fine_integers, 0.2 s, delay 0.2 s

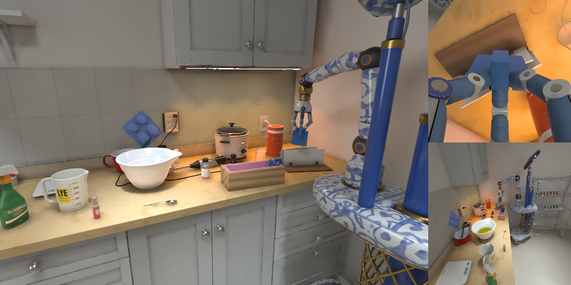R 417 24 245, 3 1 -100, 96 28 3, 10, tips 0 -16 146, 13 9 146, -6 4 145. Base. Camera -538 938 497, 89 -38 -25, -39 -92 -1
41685,2375,24453,18794,25007,441,998,0,-1630,14572,1301,876,14604,-590,372,14509,0,0,0

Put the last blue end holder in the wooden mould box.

41382,11925,25773,20731,22808,2413,0,0,-155,13798,-495,-433,13407,998,-531,13413,6,-1,1
